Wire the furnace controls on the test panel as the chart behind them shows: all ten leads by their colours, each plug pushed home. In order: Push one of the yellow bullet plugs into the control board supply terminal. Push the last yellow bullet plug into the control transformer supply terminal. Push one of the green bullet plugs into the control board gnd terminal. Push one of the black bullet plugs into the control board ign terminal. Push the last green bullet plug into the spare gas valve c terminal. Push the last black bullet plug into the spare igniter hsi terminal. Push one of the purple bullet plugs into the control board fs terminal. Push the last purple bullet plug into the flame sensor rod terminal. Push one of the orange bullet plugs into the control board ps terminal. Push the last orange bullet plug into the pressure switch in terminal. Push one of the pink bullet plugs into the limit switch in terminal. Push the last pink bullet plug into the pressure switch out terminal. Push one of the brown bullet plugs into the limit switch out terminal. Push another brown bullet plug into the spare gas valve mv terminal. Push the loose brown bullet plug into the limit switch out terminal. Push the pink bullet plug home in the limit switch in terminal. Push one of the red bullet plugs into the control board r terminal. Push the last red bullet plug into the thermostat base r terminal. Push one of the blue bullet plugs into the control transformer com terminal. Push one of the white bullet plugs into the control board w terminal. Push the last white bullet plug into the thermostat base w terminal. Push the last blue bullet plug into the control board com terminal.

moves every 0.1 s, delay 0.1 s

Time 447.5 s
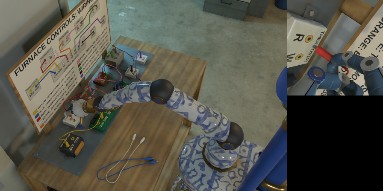C550 R408782456424560526443420520012t500529603i507499641m494499640e519698420

hold
hold
R500501500
R498504501
R496507502
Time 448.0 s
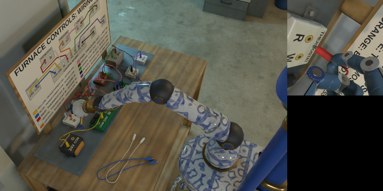C550 R408782456424560526443420520012t500529603i507499641m494499640e519698420

R495509502
R495508502501500500500
R497507501
R500506501
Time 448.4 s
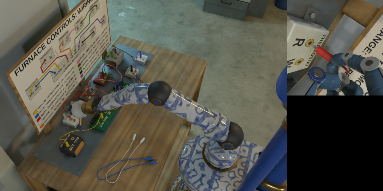C550 R406786457424560526443420519012t500529603i507499641m494499640e517702420

R501505501
R501505501
R500505500
R500504500
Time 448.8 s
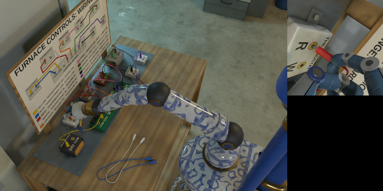C550 R406788457424560526443420519012t500529603i506500641m493500641e516703421

R503504499
R507503498
R509503497
R509504497
